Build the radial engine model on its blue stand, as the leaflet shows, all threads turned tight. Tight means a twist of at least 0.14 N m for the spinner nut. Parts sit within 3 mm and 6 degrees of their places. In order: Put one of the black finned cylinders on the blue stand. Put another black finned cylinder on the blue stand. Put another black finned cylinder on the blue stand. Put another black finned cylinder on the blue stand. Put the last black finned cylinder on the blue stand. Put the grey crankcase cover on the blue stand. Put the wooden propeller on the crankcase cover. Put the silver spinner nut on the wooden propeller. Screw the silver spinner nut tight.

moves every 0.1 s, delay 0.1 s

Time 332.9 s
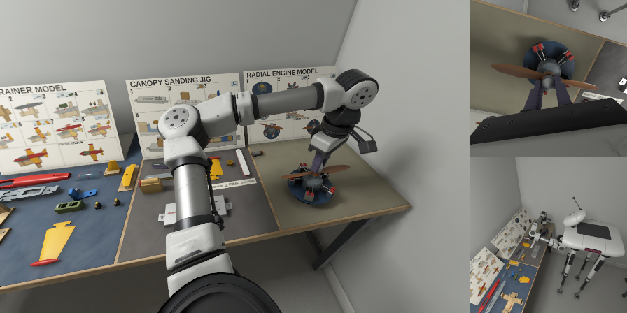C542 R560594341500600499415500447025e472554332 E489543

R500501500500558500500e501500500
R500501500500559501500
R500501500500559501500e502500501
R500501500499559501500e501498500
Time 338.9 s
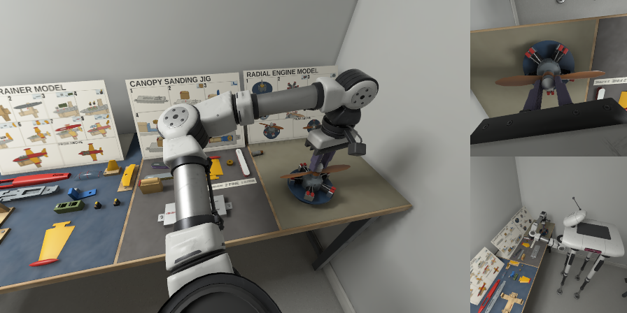C543 R560595341500600499402500478026e472554332 E489543

R500500499499560501500e500497499
R500500500500560500500e502499500
R500500500500561500500e501499500
R500500500500560500500
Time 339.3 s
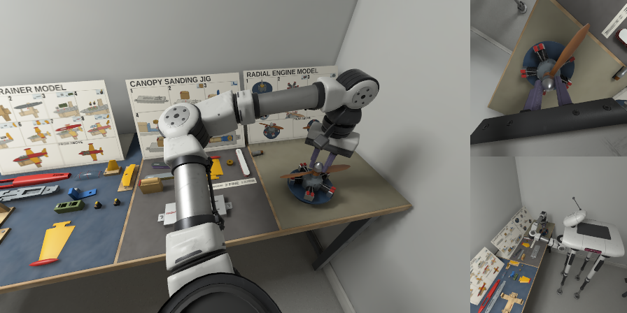C542 R560595341500600499415500552025e472554332 E489543

R500500500500556501510
R500500500500536501509
hold
R500500500500502500500
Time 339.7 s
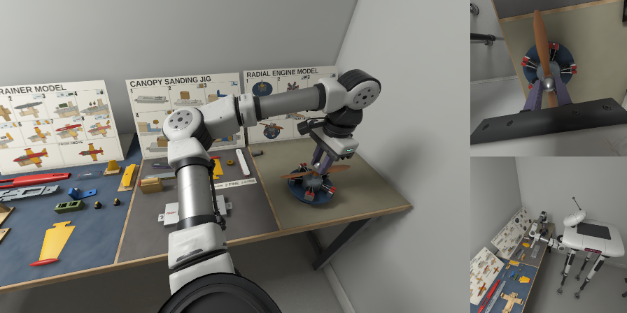C542 R560595341499600499474501597025e473557334 E489543

hold
hold
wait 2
R500500500500475500500
R500500500500451500500
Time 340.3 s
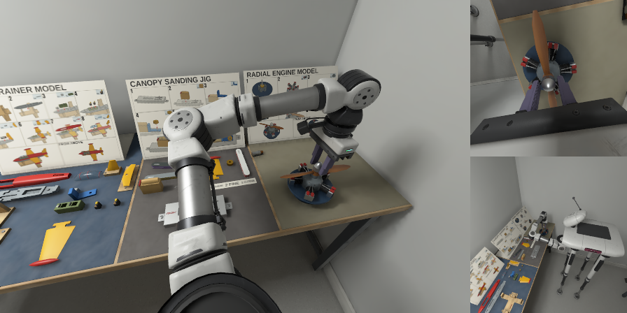C542 R560595341499600499474501597034e473557334 E489543

R499500500500441499500
R499500500500440499500e494480492
R499500500500439500500
R499500500500439500500
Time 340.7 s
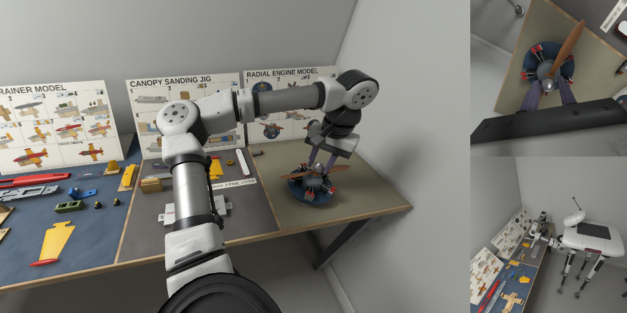C542 R560595341500600498414501550034e472550331 E489543

R500500500500440500500e498491496
R500500499500440500500e499496498
R500500500500440500500e499503501
R500500500501440500500e498499499
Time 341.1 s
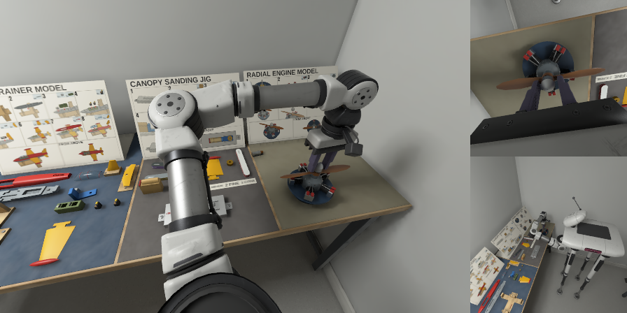C542 R560595341500600498406499465034e471545329 E489543

R500500499501440500500e499501500
R500500499500439500500e499498499
R501500499500439499500e500503501
R501499500500440499500e500498499
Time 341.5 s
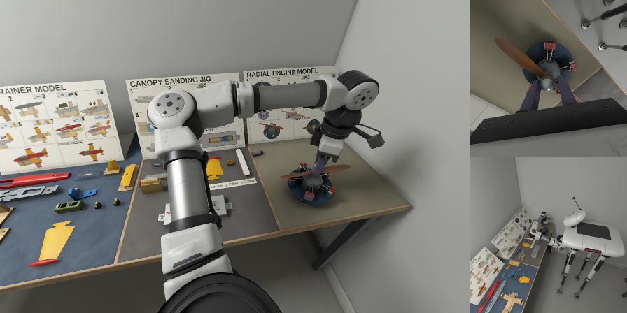C542 R560595341500600499468499405034e471545329 E489543

R500500500500440500500e501502501
R500500500500439500500e501497499
R501500500500439500500e501502501
R501499500501440500500e501497499
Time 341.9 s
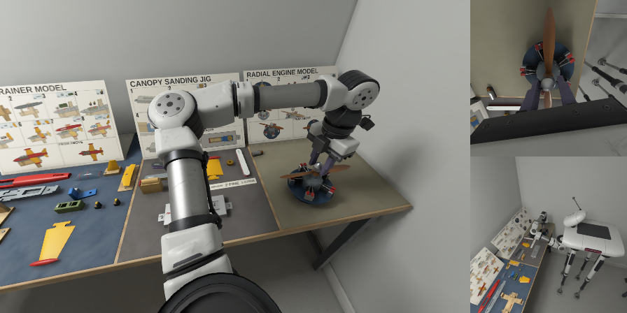C542 R560595341500600500553500416034e471545329 E489543

R501500500501440500500e502503502
R500500500500440500500
R500501500500440500500e501502501
R500500501500439500500e501499500
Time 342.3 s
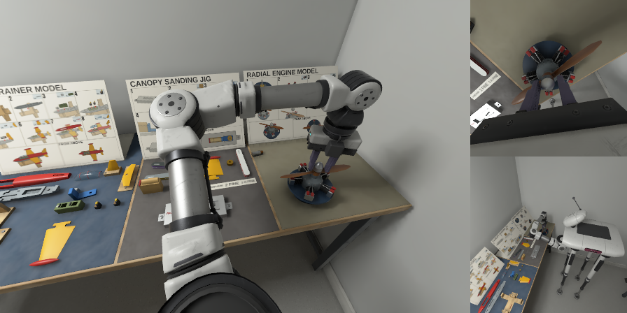C542 R560595341499600500599501488034e471544329 E489543

R501500501500439500500e501503502
R500499501500440500500e500497499
R500500500500440500500
R500500500501443500466e500494497
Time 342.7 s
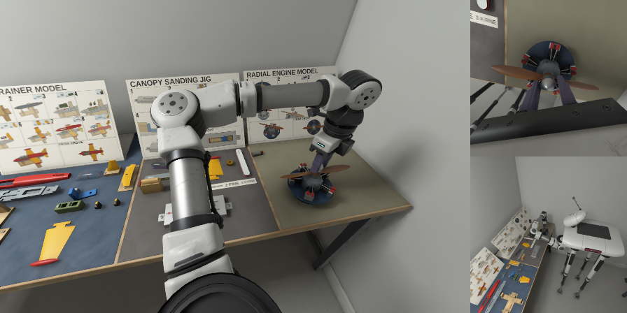C542 R560595341499600499572501569034e472545329 E489543

R500500500501464500500e500505502
R500501500500487500500
hold
hold
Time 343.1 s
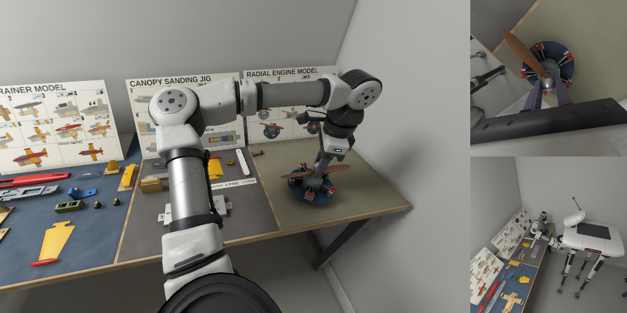C542 R560595341499600499526501597025e472544329 E489543

hold
R500500500500504500500
R500500500500524500500
R500500500500547500500
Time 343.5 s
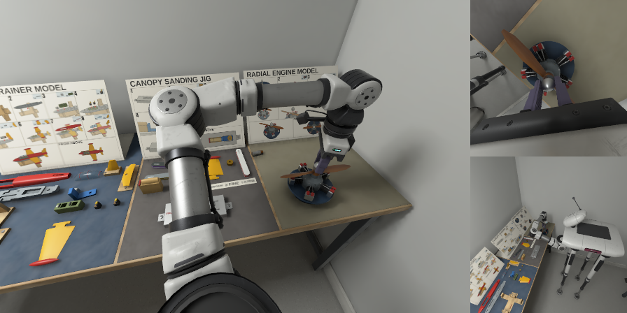C542 R560595341498600499528501596025e472544329 E489543

R500500500499558500500e501520508
R500500499499560500500
R500500499500560500500
R500500499500561500500e500507502
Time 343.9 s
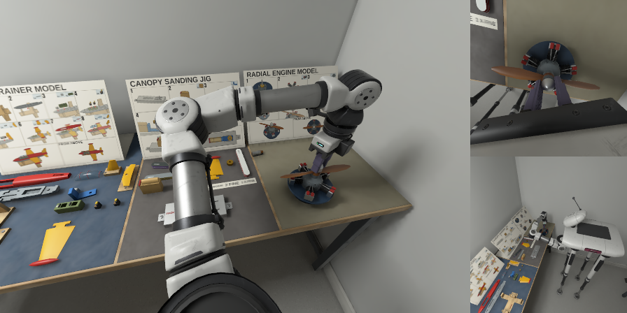C542 R560595341499600500587501550025e472551332 E489543

R500500499499561500500
R500500499499560500500e500506502
R500500499500560500500e499500500
R500500499500561500500
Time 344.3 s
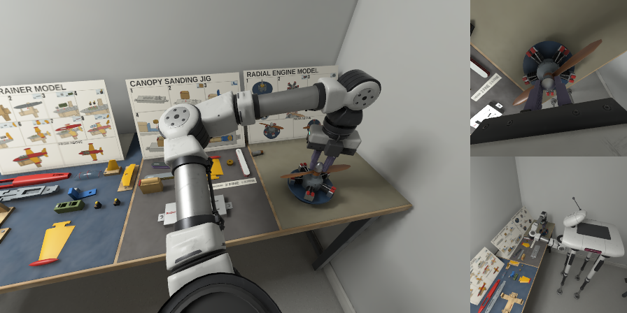C542 R560595341500600500593500464025e472554333 E489543

R500500499500561501500e499497499
R500500499499561501500
R500500499499560501500e498495498
R500500499499560500500e499498499
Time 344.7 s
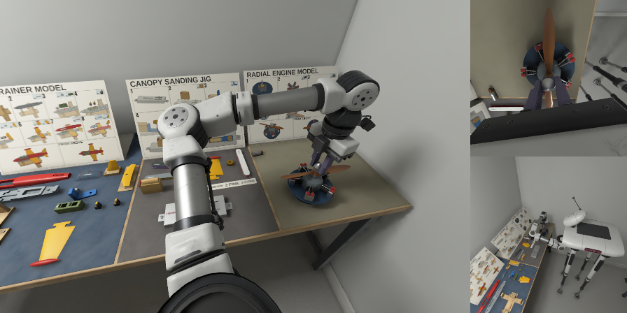C542 R560595341500600500531500405025e472555333 E489543

R500500499500561500500e499501500
R500500499500561500500e500500500
R500500499499561501500e501502501
R500500499499560501500e501496499
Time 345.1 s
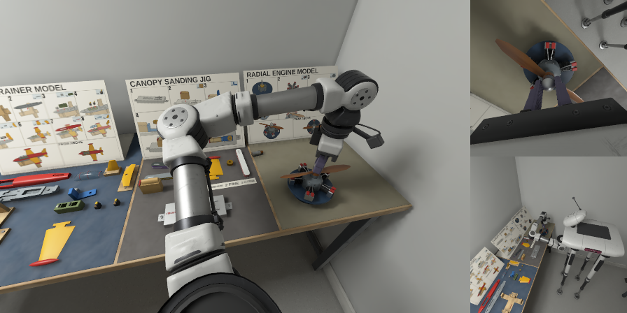C543 R560595341501600500446500416025e471554332 E489543

R500501499499560500500
R500501499499561500500e500497499
R500501499500561501500
R500501499500560501500e501498500
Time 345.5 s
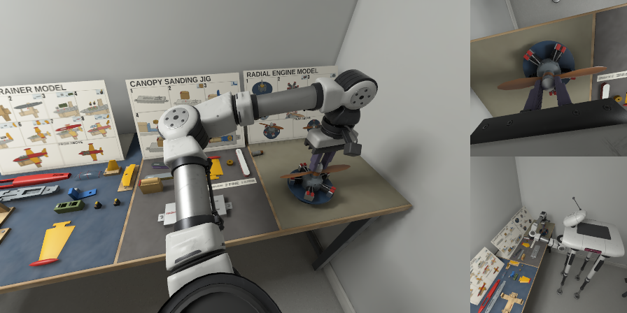C542 R560595341500600499401500489025e472554332 E489543

R500501499499561501500e502498500
R500501499499561501500
R500501499500560501500
R500500499500556500510
